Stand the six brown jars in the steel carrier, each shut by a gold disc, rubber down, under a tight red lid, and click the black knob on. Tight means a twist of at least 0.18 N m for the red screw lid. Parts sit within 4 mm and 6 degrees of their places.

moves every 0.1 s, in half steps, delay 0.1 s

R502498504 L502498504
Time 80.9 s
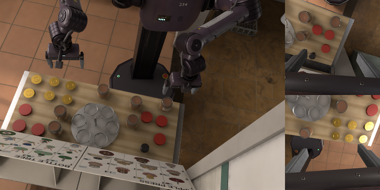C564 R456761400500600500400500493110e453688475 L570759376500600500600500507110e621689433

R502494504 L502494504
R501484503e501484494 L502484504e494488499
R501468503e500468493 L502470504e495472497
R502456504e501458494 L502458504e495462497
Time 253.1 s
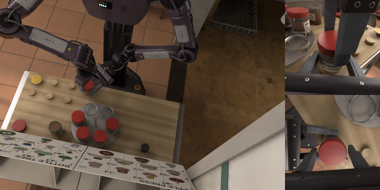C564 R473818409500600500454500411068e406720417 L472826408428534440436500577057e589772438

R499498502500388500500
R499500502500386500500e509470489
R502498501500386500500
R501498503500388500500
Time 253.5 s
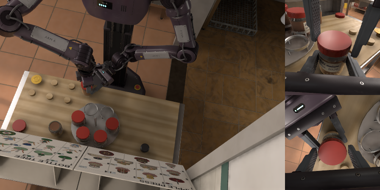C564 R473818409500600500537500407068e408714415 L472826408428534439436500577057e588772438

R499498502500388500500e515470491
R499498502500386500500
R501498503500386500500
R501498503500388500500e517472492
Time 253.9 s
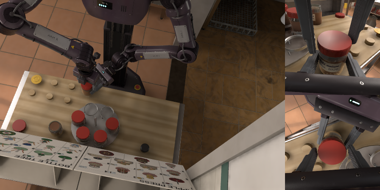C564 R473817409500600500594500467068e412708413 L472826408428534440436500577057e589772438

R501498503501388498500
R501500503501388498500e507486497
R499500502498386499500e500496500
R500498500498388499500e500502500
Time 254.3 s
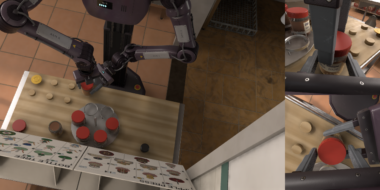C564 R473817409500600501587500550068e415703411 L472826408428534440436500577057e588772438

R499498502500388500500e503500499
R499498502500386500500e503502499
R501498503500388500500e500498500
R501498503500388500500e500502500
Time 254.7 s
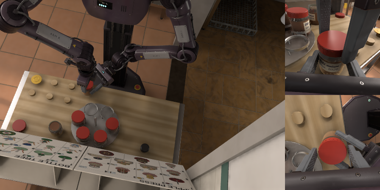C564 R473817409500600500519500598068e415702411 L472826408428534440436500577057e589772438

R501500503500386500500e497506501
R500500500500386500500e497500501
R500498500500396500500
R501498503500436500500
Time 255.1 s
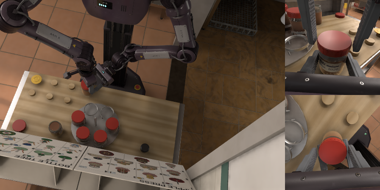C564 R473817408500600500439500579068e415703411 L472826408428534440436500577057e588772438

R501498503500476500500
hold
hold
hold
hold
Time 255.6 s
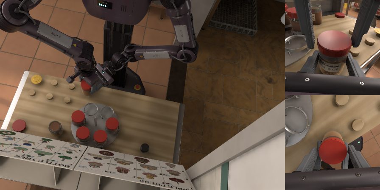C564 R473817409500600500425500566068e416701411 L472826408428534440436500577057e588772438

R498500503
hold
hold
hold
R501500503500500500477
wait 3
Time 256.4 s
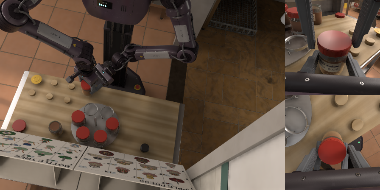C564 R473817409500600500425500566068e416701411 L472826408428534440436500577057e588772438

hold
hold
hold
hold
R499498502500526500500
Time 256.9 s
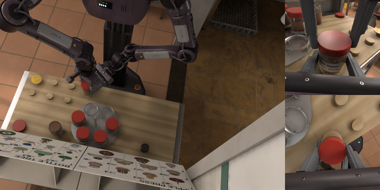C564 R473817409500600500425500566058e416701411 L472826408428534440436500577057e588772438

R499498502500572500500
R499500502500602500500
R499500502500612500500
R499500502500612500500
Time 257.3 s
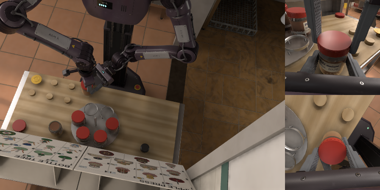C564 R473817409500600500472500596058e413705412 L472826408428534440436500577057e588772438

R499500502500612500500
R499500502499612502500e489526507
R501500503499614502500
R501500503500614500500
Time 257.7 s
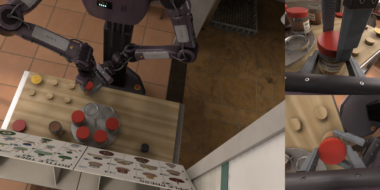C564 R473818409500600500554500584058e409712414 L472826408428534440436500577057e588772438

R499500502500612500500
R501500503500612500500e492524509
R501500503500612500500
R501500503500612500500
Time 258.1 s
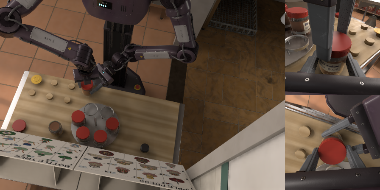C564 R473818409500600500599500514058e407718416 L472826408428534440436500577057e589772438

R501500503500614500500
R501500503500614500500e494512506
R501500503500612500500e499492497
R501500503500612500500
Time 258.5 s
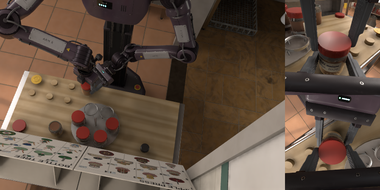C564 R473818409500600500575500434058e405722419 L472826408428534440436501577057e588772438

R501500503500614500500e497500501
R501500503500614500500e501498498
R501500503500612500500
R501500503500612500500e500500500
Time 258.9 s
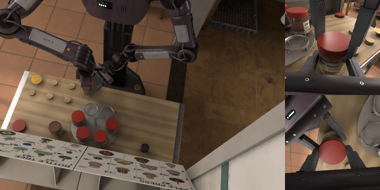C564 R473818409500600500499500400058e405722418 L472826408428534440436500577057e589772438

R501500503500614500500
R501500503500612500500e498496499
R502500501500616500500e499494497
R500500500500594500500
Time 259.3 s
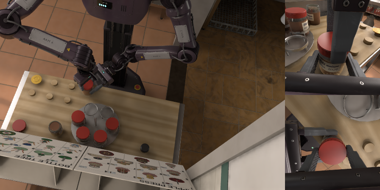C564 R473818409500600500426500433059e405722418 L471826408427534441438500578057e589771437

R499500502500548500500
hold
hold
hold
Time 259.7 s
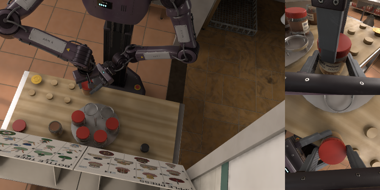C564 R473818409500600500409500458058e405723419 L472826408427534441438500578057e589771437

hold
L503500499500496500522
hold
hold
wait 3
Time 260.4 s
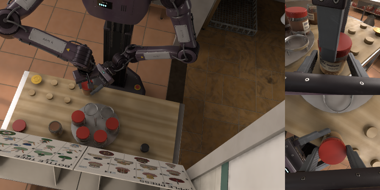C564 R473818409500600500408500460058e405723419 L472827408427534441437500578072e589771437

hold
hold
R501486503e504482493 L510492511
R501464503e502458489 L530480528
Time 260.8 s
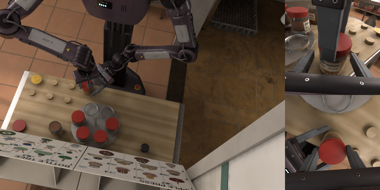C564 R473818409500600500408500460058e405723419 L472826408428534440436500577079e589771438

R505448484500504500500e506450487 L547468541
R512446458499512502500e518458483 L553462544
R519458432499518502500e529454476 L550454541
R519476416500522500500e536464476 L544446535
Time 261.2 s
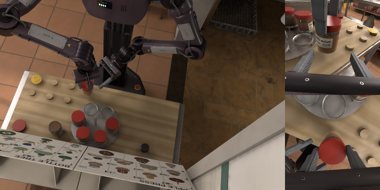C564 R474808403500600500406500466058e406714416 L482819416428534440436500577079e597768440

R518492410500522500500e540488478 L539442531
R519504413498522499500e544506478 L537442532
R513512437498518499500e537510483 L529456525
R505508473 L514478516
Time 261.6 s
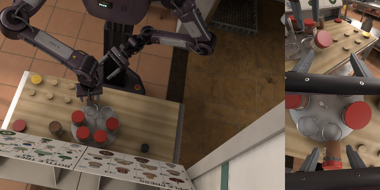C564 R479807383500600500402500482060e415710411 L491807423428534440436500577079e606761443

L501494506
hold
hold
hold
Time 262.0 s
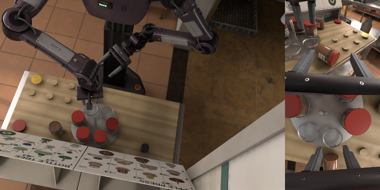C564 R479808381500600500401500484045e417711410 L492806424428534440436500577079e608760443

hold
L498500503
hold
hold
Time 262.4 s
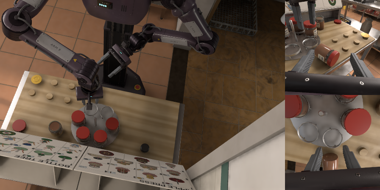C564 R479808381500600500401500484045e417711410 L491806424428534440436500577079e608760443

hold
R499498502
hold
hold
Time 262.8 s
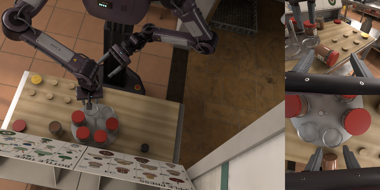C564 R479808381500600500401500484045e417711410 L491806424428534440436500577079e608760443

R472496511500488500530 L494500501505512492504
R442494521500478500500 L489500503511524486500
R431494523500474500500 L486500503513530482500
R432492522500474500500 L486500503512532481500
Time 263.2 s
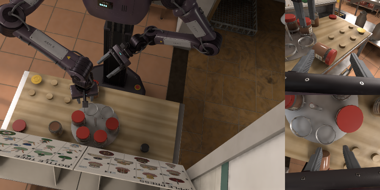C564 R471807384500600500404500473050e412709413 L490806424424542451446500584083e610756440

R434492523500474500500 L489500503510530480500
R436492524500474500500 L491500504508530479500
R436490524500476500500e455478538 L492502505507530481500
R434490523500476500500 L493502503505532480500
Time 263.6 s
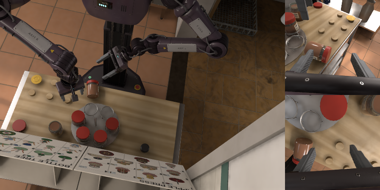C564 R457806388500600499411500454075e400707421 L488806424422556472466500594083e614747431

R435490521500474500500 L493502503507532478500
R434492523500474500500 L494502501505530477500
R436492524500474500500 L494502501502530478500
R436492524502474501500 L494502501502530478500
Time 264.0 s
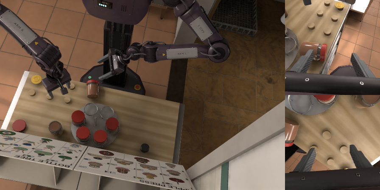C564 R442804392501600499422500438075e389703431 L486807424428569491488501599083e612742422

R434490523499476502500 L496504502502530478500
R436492524500476500500 L497504501499532478500
R442494521500476500500 L497502501498532477500
R451496519500480500500e486492534 L498504499496530476500
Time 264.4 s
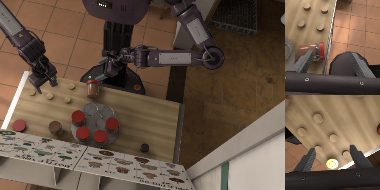C564 R428802397501600500435500424075e381702443 L485808423440580506511501599083e603740410

R471498513502488501500e492492516 L498504499495530478500e432486446
L500504500495530478500
R502498501499500502500 L502502497494530480500
L500504496491530480500
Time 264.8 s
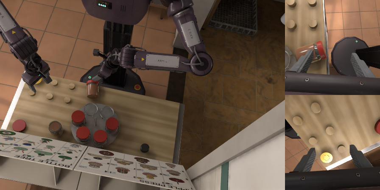C564 R423802398501600500441501419075e378701448 L485809422457589515534500594083e589737399

L499504497491530480500
L499504497491530480500
L499502494488530481500
L499502494487530483500e428466476
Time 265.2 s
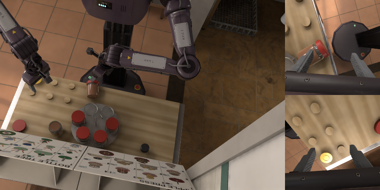C564 R423802398500600500441500419075e378701448 L484810421474595517554500584083e574734392

L500504493484530483500e424446474
L500504493484530483500e424440479
L498504492485530486500e427446488
L498504492483530485500e426446494
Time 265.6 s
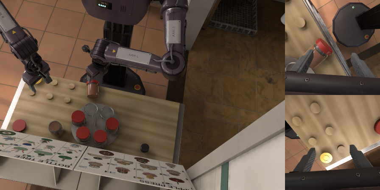C564 R423802398500600500441500419075e378701448 L483811419490599510572500569083e558724387

L499504490482528487500
L497502489481528488500e432458507
L496502491481530488500e434450508
L496504491480530490500e440466512
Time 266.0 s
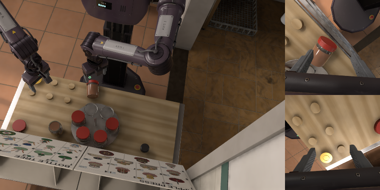C564 R423802398500600500441500419075e378701448 L482812416501600497586501551083e543714387

L496504491482530491500
L495504490479530492500
L496504488478530493500
L495504490480530495500
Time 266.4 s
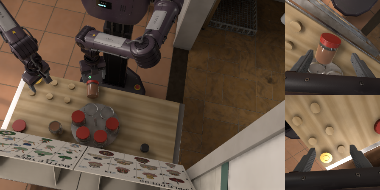C564 R423802398500600500441500419075e378701448 L481813414506598482595500530083e530709390

L495504490479528496500
L492502490480526497500
L496502495487518499500
L500500500
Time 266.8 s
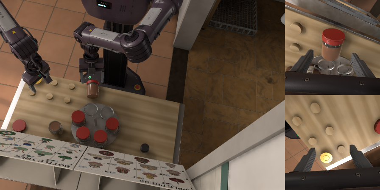C564 R423802398500600500441500419075e378701448 L479814411503594467599500510083e522707394

hold
hold
hold
hold
R503498502 L505498503
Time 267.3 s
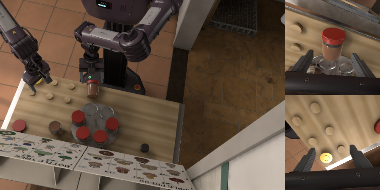C564 R423802398500600500441500419075e378701448 L479814411503594466600500509083e521707395

hold
hold
hold
L504524493
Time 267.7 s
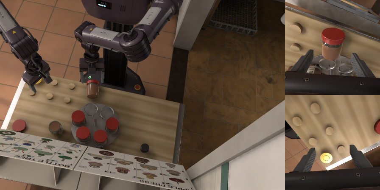C564 R423802398500600500441500419075e379701448 L479814411503594466600500509083e521707394

L504548482500502500500
R502498501 L504554479500504500500e513540494
L504548482e520550494
L504540486e518540494
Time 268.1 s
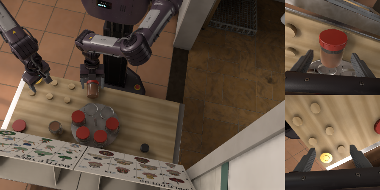C564 R423802398500600500441500419075e379701448 L480824407503594466600500507083e522712394

L504530490e513532498
L502516497e511522497
hold
L502498501
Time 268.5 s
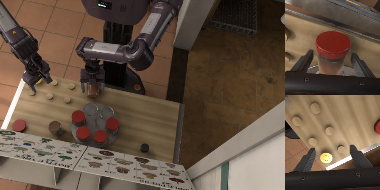C564 R423802398500600500441500419075e378701448 L480829405503594466600500507083e525720393

hold
hold
hold
L503498502500500500461
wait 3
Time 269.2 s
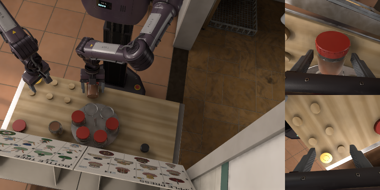C564 R423802398500600500441500419075e379701448 L480829405503594466600500507076e525720393

hold
hold
L502488501
L502466501
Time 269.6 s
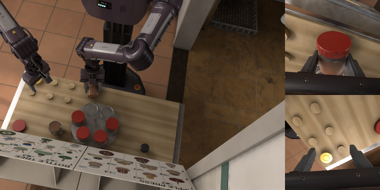C564 R423802398500600500441500419075e378701448 L480829405503594466600500507056e525720393

L502454504503496502500
L503462507511486502500
L503476507515478502500
L502486508520472503500
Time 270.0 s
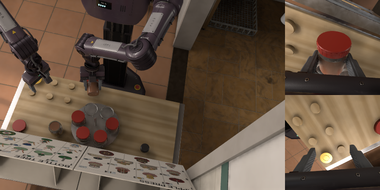C564 R423802398500600500441500419075e378701448 L480822406503595470599500512056e528715392

L501492510521470504500
L499492509520470505500
L499492509521470508500
L501492510520470510500
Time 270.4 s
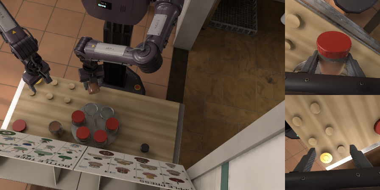C564 R423802398500600500441500419075e378701448 L480820407505599485594500533056e534717389

L501492510520470510500
L498492511519470512500
L497494508518470513500
L497494508518470513500
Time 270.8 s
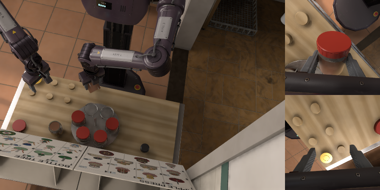C564 R423802398500600500441500419075e378701448 L479819409499600501584500554056e544719387

L496494507518468513500
L496496507517468515500
L496496507514470516500
L497496508513470517500
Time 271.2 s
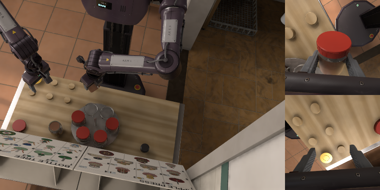C564 R423802398500600500441500419075e378701448 L478818410487598512568500573056e554723387

L497494505513470517500
L495496504512470519500
L495498504511470521500
L495496504511470521500
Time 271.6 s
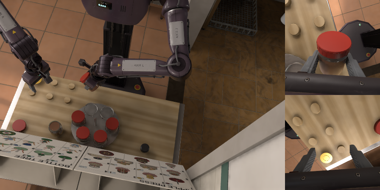C564 R423802398500600500441500419075e378701448 L476817411471594517550500587056e566728389

L496496502509470520500
L496498502508470521500
L494498501505470522500
L494498501505470522500
